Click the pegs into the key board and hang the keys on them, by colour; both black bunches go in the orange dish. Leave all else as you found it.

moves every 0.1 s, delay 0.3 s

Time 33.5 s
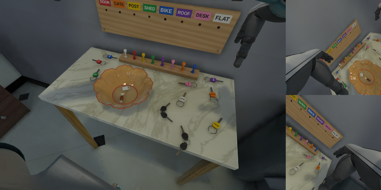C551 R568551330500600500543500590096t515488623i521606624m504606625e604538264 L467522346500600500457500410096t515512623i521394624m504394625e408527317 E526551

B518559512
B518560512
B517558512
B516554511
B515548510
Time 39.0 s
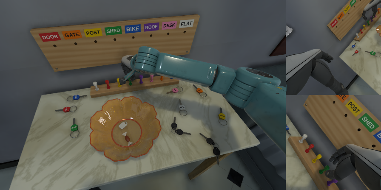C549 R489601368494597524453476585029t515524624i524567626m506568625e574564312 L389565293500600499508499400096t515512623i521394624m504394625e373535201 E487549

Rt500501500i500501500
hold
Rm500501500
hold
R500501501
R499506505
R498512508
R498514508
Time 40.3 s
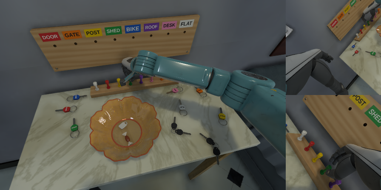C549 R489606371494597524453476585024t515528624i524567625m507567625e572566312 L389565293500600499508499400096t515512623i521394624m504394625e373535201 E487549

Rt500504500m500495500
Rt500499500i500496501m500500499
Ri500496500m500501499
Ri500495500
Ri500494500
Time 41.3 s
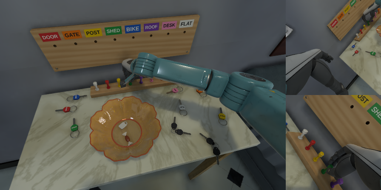C549 R489607371494597524453476585012t515531625i524555626m507561625e572566312 L389565293500600499508500400096t515512623i521394624m504394625e373535201 E487549

R509476489511498496500i499497498m500497499
R510476493516497495500t501507499i499495499e516493500
R509479500517497495500t501508498m499496499e513493500
R507480504518496495500t501509498m499496499
R505481504518495495500i499495498m499495498
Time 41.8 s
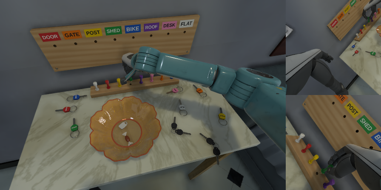C549 R491598369496595532451470582009t515534624i524555625m507560625e575564312 L389565293500600499508500400096t515512623i521394624m504394625e373535201 E487549

R503482504517495495500t501510497
R502483503517495494500i498495498
R501483502517495494500
R500483500517494495500
R499484499517493495500
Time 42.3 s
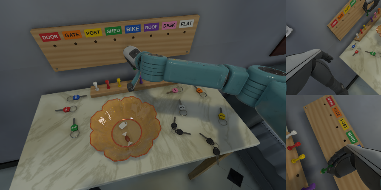C549 R494586371500580560442451565008t515534624i524554625m506559625e581562312 L389565293500600499508500400096t515512623i521394624m504394625e373535201 E487549

R498485498517492494500e508496499
R497487497517492494500e507496499
R496487496516492494500
R496488494516492494500
R495489493516492494500
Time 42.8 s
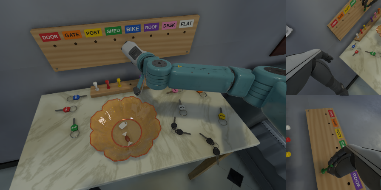C549 R494577372499557582430441540007t515534624i523554625m506559625e585561311 L389565293500600499508500400096t515512623i521394624m504394625e373535201 E487549

R494492492515491494500
R493493491515491493500
R493495489515491493500
R493497488515490493500
R493499488515490493500e506500498
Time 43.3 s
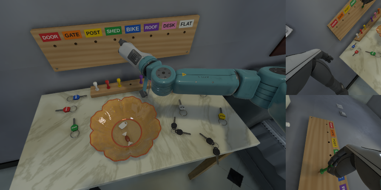C549 R491570369490531595420441511007t515535624i523554626m506559625e588561310 L389565293500600499508500400096t515512623i521394624m504394625e373535201 E487549

R493501488514490492500
R493503487514490492500
R493505487514490492500
R493508489514490492500
R494509492513490492500
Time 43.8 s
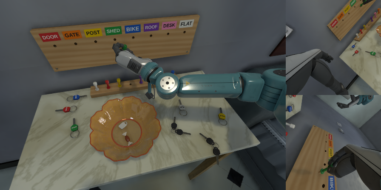C549 R487567362473504596413456478007t515535624i523554626m506559625e592562308 L389565293500600499508499400096t515512623i521394624m504394625e373535201 E487549

R495508498509492494500
R496505503506495496500
R497502503
hold
R500500501
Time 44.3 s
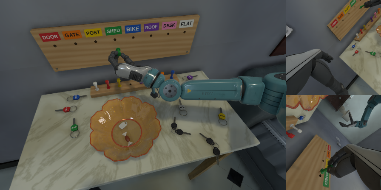C549 R483570358458489590414473457007t515535624i523554626m506559625e593563307 L389565293500600500508500400096t515512623i521394624m504394625e373535201 E487549

hold
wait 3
R499497504504501501500
R499494507507502501500
R498492509508502502500
R498492509508501502500
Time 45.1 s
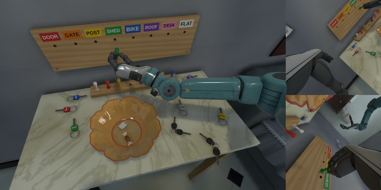C549 R482571359457488589414475455007t515535624i523554626m506559625e592563308 L389565293500600499508500400096t515512623i521394624m504394625e373535201 E487549

R497494507505501501500
R496496505
R495496505
R496497505
R498499505
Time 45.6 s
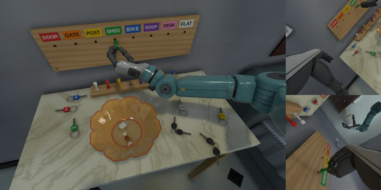C549 R481567363459475588414479454007t515535624i523554626m506559625e589564309 L389565293500600499508499400096t515512623i521394624m504394625e373535201 E487549

R499500505
hold
Rt502510497i499494498m500494498
Rt502512496i499493497m500493497
hold
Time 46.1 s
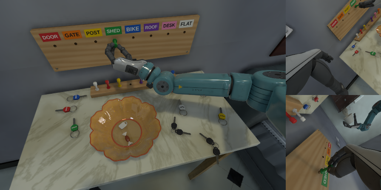C549 R480566365460475588414479454007t514535624i523554626m506560625e586563310 L389565293500600500508500400096t515512623i521394624m504394625e373535201 E487549

hold
R500501504i498494498
R500501505t501509498i499495499m500495498
R499501504t500503499i500498499m500498499
Rt500499500i500500499m500501500
Rt500499500i500502500m500501500
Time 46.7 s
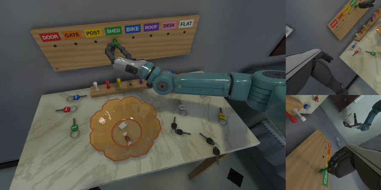C549 R480566366460475588414479454006t515535624i524553625m506559625e586563310 L389565293500600500508500400096t515512623i521394624m504394625e373535201 E487549

Rt500498500i500502500m500502500
Rt500498500i500503500m500502500
Rt500494500i500508500m500506500
R500500501t501493500i501513500m500508500
Rt501495500i499511500m500509500
R500500500i499505500m500502500
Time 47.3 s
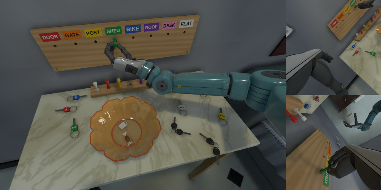C549 R479566366460475588414479454011t514533624i525556625m506562625e586563310 L389565293500600500508500400096t515512623i521394624m504394625e373535201 E487549

R500500499m500498500
R502500494e503497500
R503500488
R504500484
R504501481
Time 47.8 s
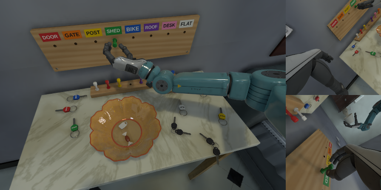C549 R479566366460475588414479455026t515527624i524567625m506568625e586563310 L389565293500600499508500400096t515512623i521394624m504394625e373535201 E487549

R503499479497502499500
R501497478494505498500
R497495482491507497500
R493495490490509497500
R489495502489509496500
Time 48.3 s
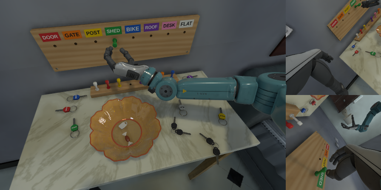C549 R481566357461479590412478457025t515527624i524567625m506567625e591565307 L389565293500600499508499400096t515512623i521394624m504394625e373535201 E487549

R488497511489509496500
R491498512492506497500
R495499510496503499500
R498499506498501500500
hold
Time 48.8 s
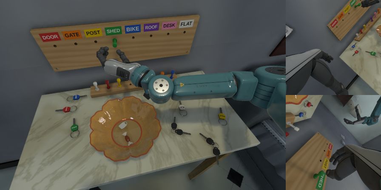C549 R477564356475497597406478475025t515527624i524567625m506567625e584559312 L389565293500600499508499400096t515512623i521394624m504394625e373535201 E487549

hold
hold
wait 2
R500501505
R500501509
R499501510
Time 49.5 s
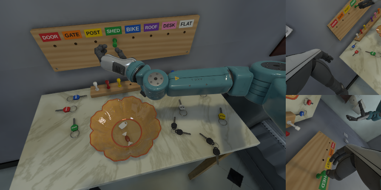C549 R477564358477500597405478477025t515527624i524567625m506567625e583558312 L389565293500600499508500400096t515512623i521394624m504394625e373535201 E487549

R498500508
R498500508e496496502
R498500508
R498500509
R498500511
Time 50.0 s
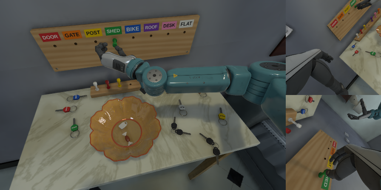C549 R476565362477500597405478477025t515527624i524567625m506567625e582559312 L389565293500600499508500400096t515512623i521394624m504394625e373535201 E487549

R499500511
Rt501498501
Rt502497502
hold
R500500508
R501499500t503496502
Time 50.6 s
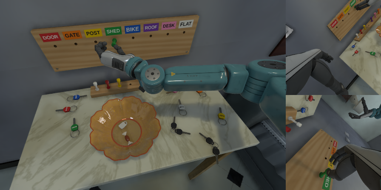C549 R475565364477500597405478477023t514529623i524567625m506567625e581558313 L389565293500600500508500400096t515512623i521394624m504394625e373535202 E487549

R501499492
R498498493t502496501
R496497497t500499500
R496497502t499501499
R497500505t499502499
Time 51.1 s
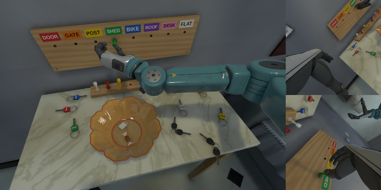C549 R476564362477500597405478478027t516525625i524567625m506567625e581558313 L389565293500600499508499400096t515512623i521394624m504394625e373535201 E487549

R500501504 L500500500
R503502504t499502499
R505503504
R505503505t500501500
R503501506
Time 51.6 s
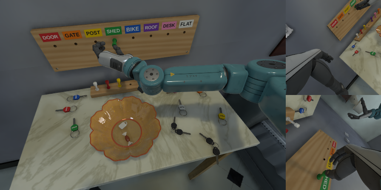C549 R474564362477500597405478477026t515526624i524567625m506567625e580558313 L389565293500600500508500400096t515512623i521394624m504394625e373535201 E487549

R501500508t500499501
R500500510t499498501
R499500512
Rt498498501
R500500509t499498501
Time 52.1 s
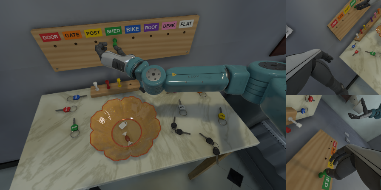C549 R476565364477501597405478477024t516528624i524567625m506567625e581559313 L389565293500600500508500400096t515512623i521394624m504394625e373535201 E487549

hold
hold
R500500503
R501500498500501500500e501496501
R505503496496503500500t500498500
R509507496492506500500t501500500
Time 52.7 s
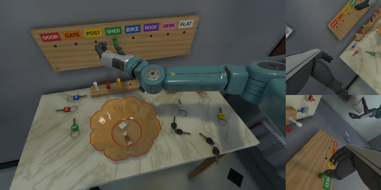C549 R475565364477501597405478478025t515527624i524567625m506567625e581559313 L389565293500600500508500400096t515512623i521394624m504394625e373535201 E487549

R511511502488509499500
R511515510485510499500
R510516512483510499500
R509517511482509500500
R508518510482508500500
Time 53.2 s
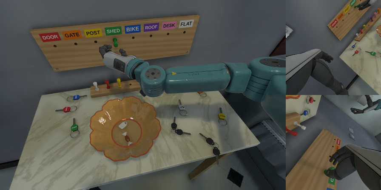C549 R480569364487514598403476491026t515526625i524567625m506567625e581557313 L389565293500600500508500400096t515512623i521394624m504394625e373535201 E487549

R507519508482507499500e495491503
R506519505482506499500e495490503
R504519503481506500500e495492503
R502519501481504501500e495493502
R500518499481503501500
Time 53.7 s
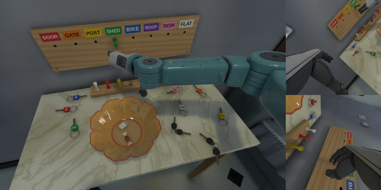C549 R485580369502545589403479513026t515526625i524567625m506567625e579553314 L389565293500600499508500400096t515512623i521394624m504394625e373535201 E487549

R499517496480502501500
R497517495480501502500
R495515494481500503500
R493514492481499503500
R492512492481499504500
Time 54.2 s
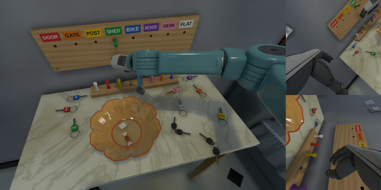C549 R485592368506576565405485527026t515526625i524567625m506567625e576549316 L389565293500600500508500400096t515512623i521394624m504394625e373535201 E487549

R490511493481498504500
R487510496481497505500
R486509500482496506500
R489508505488497505500
R493506508494499503500
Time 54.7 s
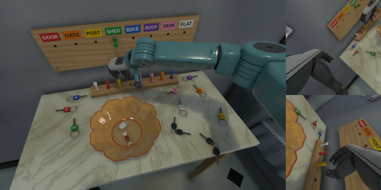C549 R480599363499594535405489528026t515526625i524567625m506567625e571549316 L389565293500600499508500400096t515512623i521394624m504394625e373535201 E487549

R497503505
hold
R500500500
hold
hold
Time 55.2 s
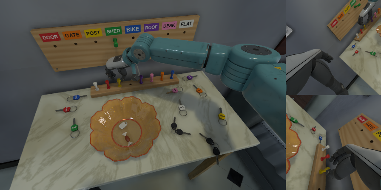C549 R476602365494597524405487527026t515526625i524567625m506567625e566550316 L389565293500600500508500400096t515512623i521394624m504394625e373535201 E487549

R499506505
R498512510
R498514510
R499513506t500504499i500498500m501498500
R500509502t500507499i500496500m501496500
R500505501i500496500
R500503500t500504500i500496500m500496500
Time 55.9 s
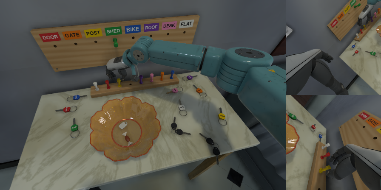C549 R476606368494597524405487527026t515526625i524567625m506567625e564553316 L389565293500600499508499400096t515512623i521394624m504394625e373535201 E487549

Rt500503500i500496500m500496500
Ri500496500m500496500
Rt500503500i500496500m500496500
Rt500499500i500495500m500501500
Ri500495500
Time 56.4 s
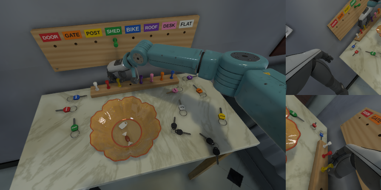C549 R476608368494597524405487527013t515533624i524561625m507561625e563554316 L389565293500600499508500400096t515512623i521394624m504394625e373535201 E487549

Rt500499500i500497500
R500497500t500507498i500499499m499497499
R500493500t501511498i499499499m499495499
R500488501t501509498
R500485499501500500500e503488503
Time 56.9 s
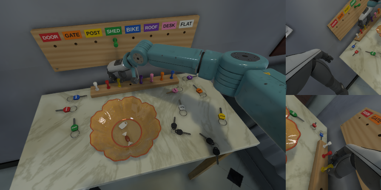C549 R476608368494597524405487527013t515531625i524556626m507562625e563554316 L389565293500600499508500400096t515512623i521394624m504394625e373535201 E487549

R502483490508498499500i499496499e514486503
R503482481515496499500t501508497i499495498m500495498
R502482477518495499500t501509497
R501483478519495499500t501510497i499495498m500495498
R499483480519495499500t501512497i499495498m500495498
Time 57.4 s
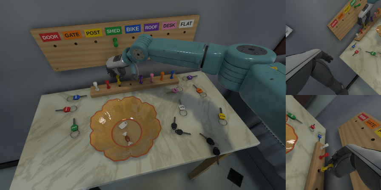C549 R476601366494595531404486524009t515535624i523558626m506560625e569549316 L389565293500600499508499400096t515512623i521394624m504394625e373535201 E487549

R498483482519495500500t501512496m500494498
R497483484519495500500t501510497m500495498
R497484485519495499500t500508498i500496499m500496499
R496485487519495499500m500496498
R495486489519495499500
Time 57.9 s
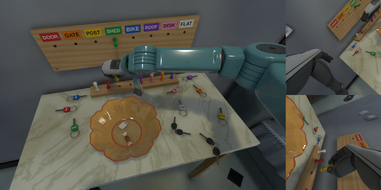C549 R476592357491581559402481511008t515535624i523557625m506560625e575550316 L389565293500600500508500400096t515512623i521394624m504394625e373535201 E487549

R494486491519495499500
R493487492519495499500
R493489493519495499500
R493490495519495499500e498505499
R493491498519495499500
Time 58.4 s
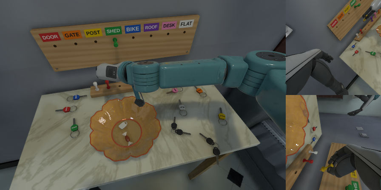C549 R473582351484553583402481494009t515535624i524557625m506560625e577555315 L389565293500600499508500400096t515512623i521394624m504394625e373535201 E487549

R493490499519495499500
R493492501519495499500
R493494503519495500500
R494496505519496500500
R495496506519496499500e499509497
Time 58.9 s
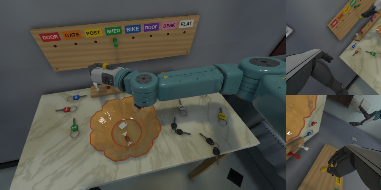C549 R469575349477521595403487479009t515535624i524557625m506560625e576558314 L389565293500600499508500400096t515512623i521394624m504394625e373535201 E487549

R495496508519495499500e500508497
R495498509518495500500e500511496
R497500509513496500500
R498500508508498499500
hold
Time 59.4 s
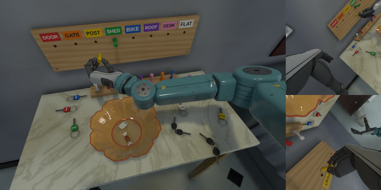C549 R466572352469491595405496469009t515535624i524557625m506560625e575563312 L389565293500600500508500400096t515512623i521394624m504394625e373535201 E487549

R499500501501500500500
R500500500
hold
hold
hold
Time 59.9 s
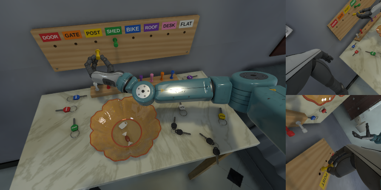C549 R465571355466479592406502465009t515535624i524557625m506560625e575566311 L389565293500600499508500400096t515512623i521394624m504394625e373535201 E487549

hold
R500492507
R500486513
R498488513t501508497
R496494508
R494496505
R495497505
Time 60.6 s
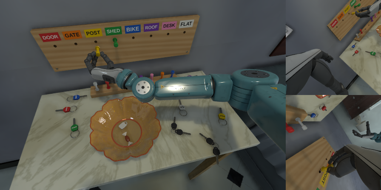C549 R465568358466479592406501465009t515535624i524557625m506560625e574564312 L389565293500600500508500400096t515512623i521394624m504394625e373535201 E487549

R497499505
R500500504
R501500503
hold
Rt501510497i498496498m500495498
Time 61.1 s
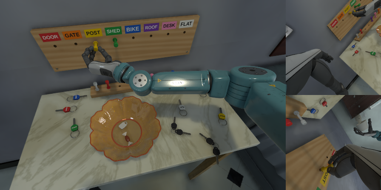C549 R462566361466479592406501465009t515535624i524557625m506560625e572563313 L389565293500600499508500400096t515512623i521394624m504394625e373535201 E487549

Rt502511497i498495498m500494498
Rt502512496
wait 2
R500500503
R500500505t501509498i499496499m500495498
Rt500503499i500499499m500498499
Rt500499500i500501500m500501500
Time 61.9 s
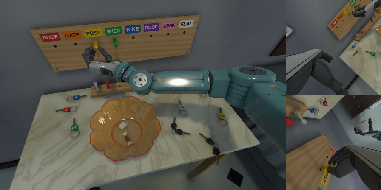C549 R463566362466479592406501465008t516535624i523557625m507560625e572563313 L389565293500600500508500400096t515512623i521394624m504394625e373535201 E487549

Rt500499500m500502500
R500500503t500498500i500502500m500502500
Rt500498500i500503500m500503500
Rt500498500
hold
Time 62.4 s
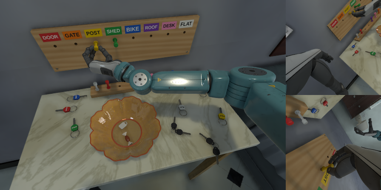C549 R463566362466479592406501465011t515533624i524558625m507561625e572563313 L389565293500600500508500400096t515512623i521394624m504394625e373535201 E487549

R500500499t500497500i500504500m500502500
R501500493t500496500i500506500m500503500
R501500487499500500500
R496498487494503499500
R491496491489507497500
